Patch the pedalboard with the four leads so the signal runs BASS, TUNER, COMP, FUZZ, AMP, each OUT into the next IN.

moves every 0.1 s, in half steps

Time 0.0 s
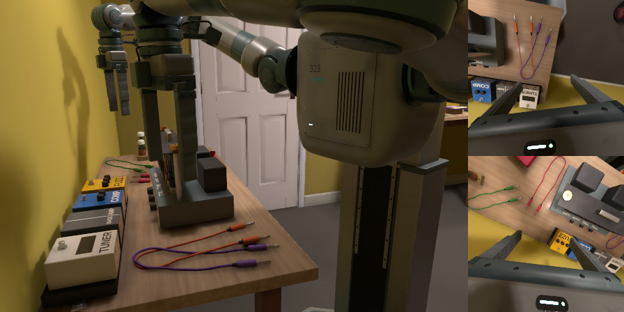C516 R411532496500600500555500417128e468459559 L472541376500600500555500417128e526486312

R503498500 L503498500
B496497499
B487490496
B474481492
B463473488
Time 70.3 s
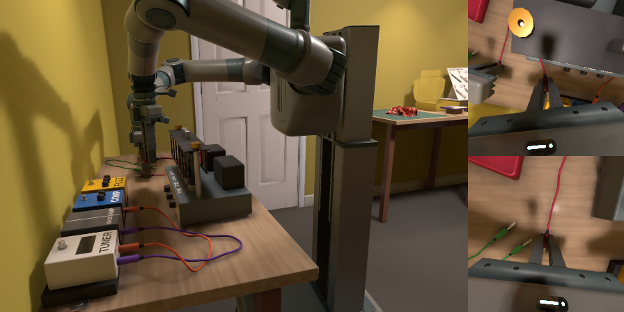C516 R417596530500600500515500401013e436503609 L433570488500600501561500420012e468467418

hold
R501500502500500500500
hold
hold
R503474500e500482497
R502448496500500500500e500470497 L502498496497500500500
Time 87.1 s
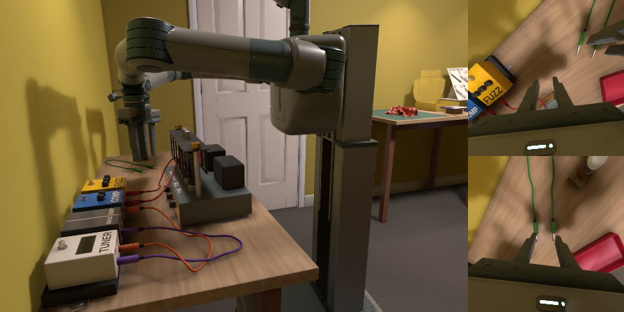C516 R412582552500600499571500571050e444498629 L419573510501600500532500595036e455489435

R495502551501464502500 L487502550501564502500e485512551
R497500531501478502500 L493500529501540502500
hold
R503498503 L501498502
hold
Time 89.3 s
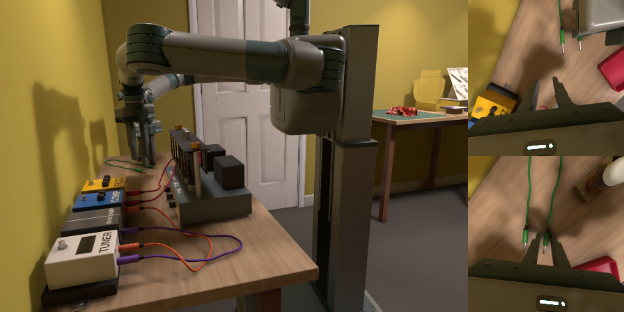C516 R411594558500600500558500581027e445505633 L417574516501600500558500581036e453490441

hold
hold
hold
R503500497500500500473
hold
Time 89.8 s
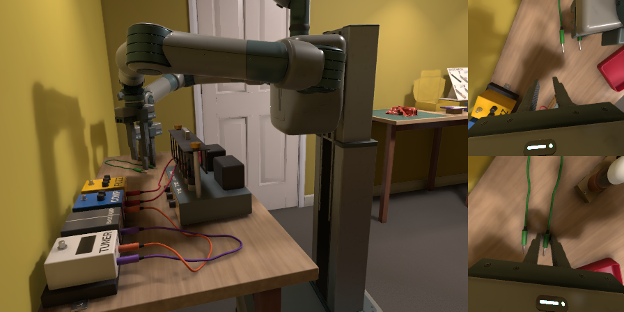C516 R411596558500600500558500581013e445506633 L417574516500600500558500581036e453490441

hold
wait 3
R503476500
R505452503500498500500 L500500503498500501508
R511424519500486500500 L492504522
R525412542500470500500e526452544 L480512548498500501506
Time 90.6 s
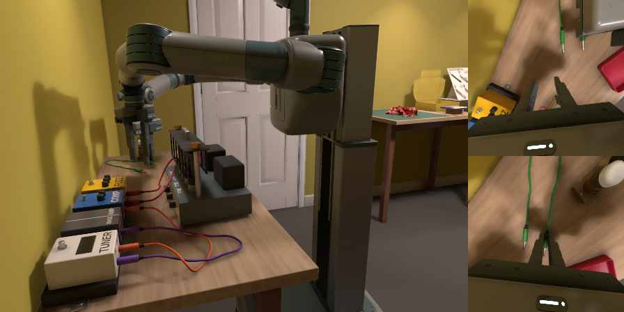C516 R412590559500600500556500583012e446503635 L416574517500600500558500581044e453490442

R539414572500450500500e545450569 L464524582
R549424594502436499500 L452532608
R554438596502432499500 L451534616
R548446583502436499500 L454528614
R540458561502448499500 L466522593e504534614
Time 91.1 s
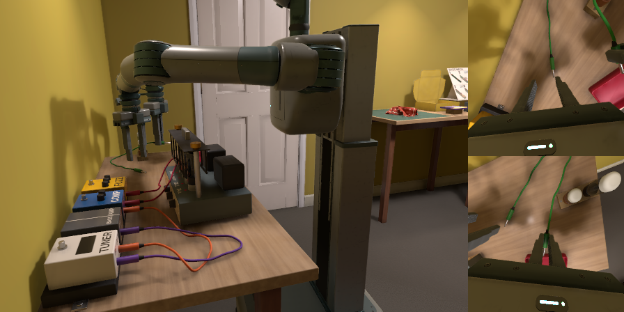C516 R420575576500600500517500598012e458495652 L406580538501600499558500581050e450498466

R529468541502462499500 L475514570e507524590
R518480522500478500500 L485508541e506514560
R509488511500490500500
R504494502 L499500506
hold
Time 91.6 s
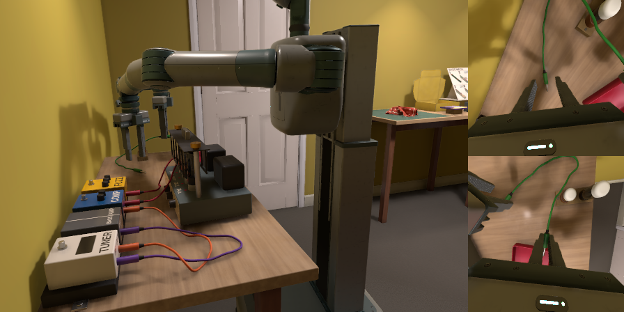C516 R424571582500600500500500600012e463494657 L403582547500600499558501581050e450500478

hold
L503520497501500502477
L502544496503498500500
L502562493503498500500
L501562492
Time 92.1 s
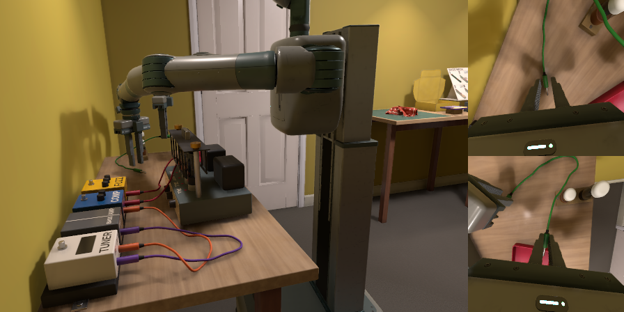C516 R424571582500600500500500600012e463494657 L403590547500600500558500582027e450504477

L502548493
L503534497
L502518499
hold
hold
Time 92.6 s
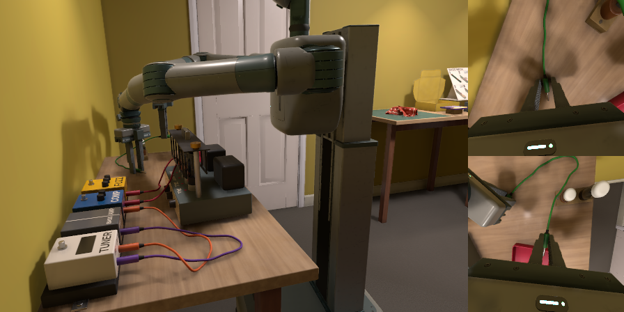C516 R424571582500600500500500600012e463494657 L402596546500600500558500582027e450509477

L503498497501500502473
hold
hold
hold
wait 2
L503474497e500484503
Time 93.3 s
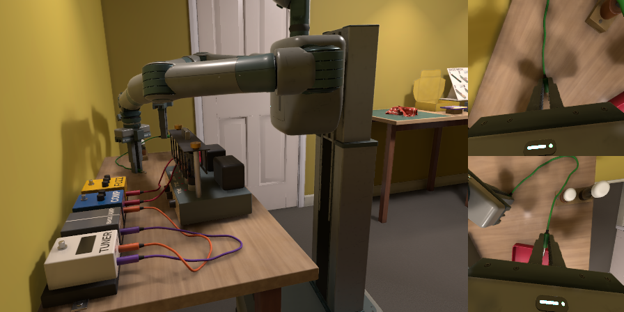C516 R424571582500600500500500600012e463494657 L403596546499600501558500582012e450509477

R502494496500502500500 L505448496500496500500e499468498
R504480486500512500500 L506414485500482500500e499442483
R504462473501526502500 L513394469500462500500
R506436454501546502500e476464468 L521378447500436500500
R504418437500562500500e468448452 L527374426502414499500
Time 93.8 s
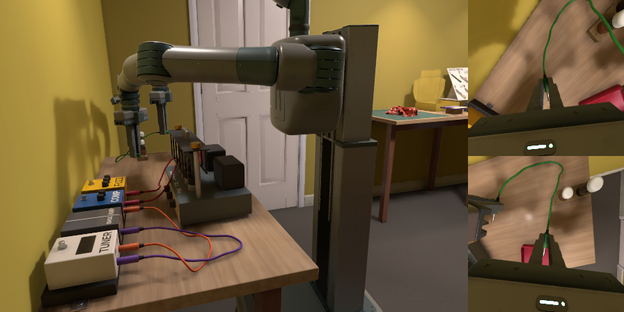C516 R424564577500600500518500598012e461491655 L404577541498600501535500594012e450497470

R506410425500572500500 L532376414500400497500
R506410422500574500500 L534382407500392497500e517412411
R506414420500576500500 L534388407500390497500e524414413
R506418420500578500500 L536394405499390498500e529418413
R506426420500578500500 L536402403499392498500e535424414
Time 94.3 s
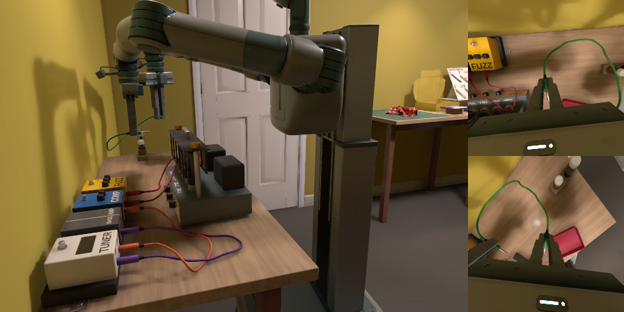C516 R425546561500600500567500574012e454478642 L411553521498600500458499591012e454477450

R506434417500578500500 L536410400500392497500e539428416
R507442414500578500500 L538420396500390497500e543432415
R507448411500578500500 L540428394500390497500e549436415
R507456408500578500500 L541438393499390498500e552444415
R506466407500576500500 L540448392499392498500e556450414
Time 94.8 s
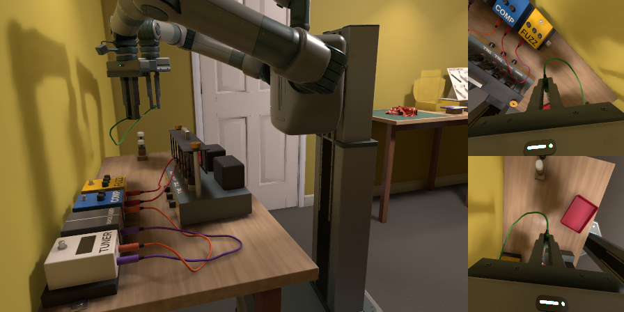C516 R426534543500600500597500526012e449467626 L419537500499600500406499533012e465462430

R506476407500578500500 L540460389499392498500e559458415
R506486404500578500500 L540470386500392497500e563464414
R508498400500578500500 L543484383500390497500e565474412
R507508398498578501500 L545496379500390500500e569480411
R507524396498578501500 L547514375499390498500e571490410
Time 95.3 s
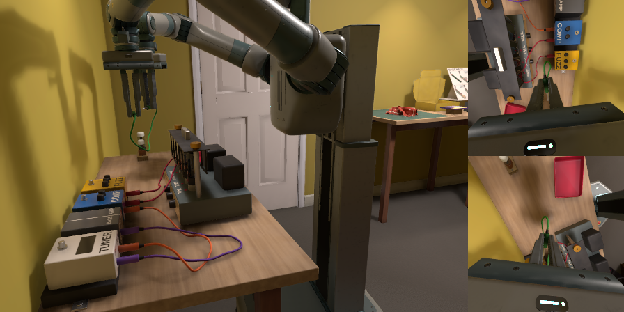C516 R427533522501600500595500469012e446459606 L428533475500600500411500455012e479454411

R507538393498576501500 L547530372499392498500e572498412
R509554391500574500500 L546548371499394498500e569512411
R509566391500572500500 L545562372500400500500e568524413
R510578396498568501500 L544576378500406500500e562546412
R511586400498562501500 L543588383500414500500e557570412
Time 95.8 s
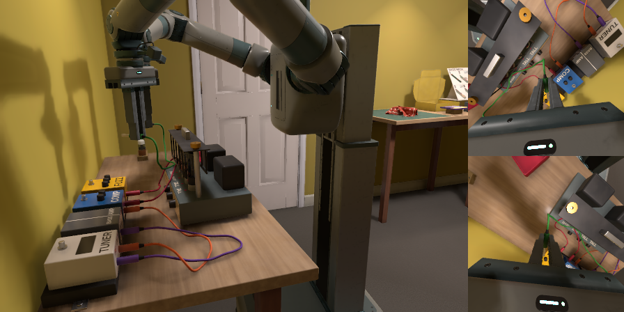C516 R429547498501600501566500425012e443460582 L438545448500600501466500406012e496456391

R513596409498556501500 L543598389499420498500e551598411
R512600414498552501500 L540604394499428498500e550600419
R512606417498548501500 L538610401499434498500e551606427
R513608424498542501500 L534614409498442501500e550600438
R510610440498534501500 L528616427498454501500e535588455
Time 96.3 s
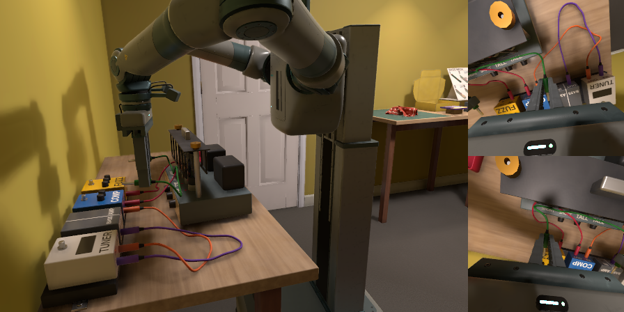C516 R432569480501600501535500406012e442471561 L446569426500600500516500401012e508477374

R508606457498524501500 L522612448498468501500e521580469
R505592478 L513594471498482501500e506568482
R504574492 L507574489e496554493
R503546500 L503544497
R503524503 L503522503
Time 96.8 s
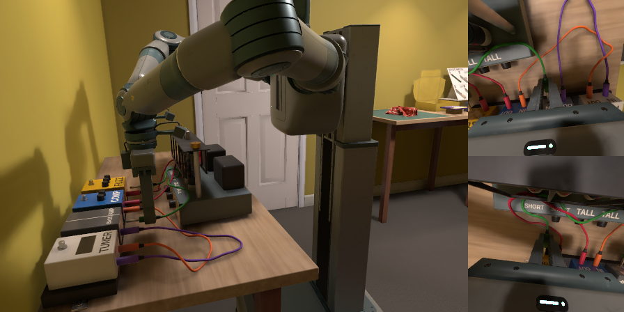C516 R432586476501600500527500404012e441482553 L448586420500600500527500404012e510490370

L503506503500500500500
L503500503
hold
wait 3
R504498505 L501496504
hold
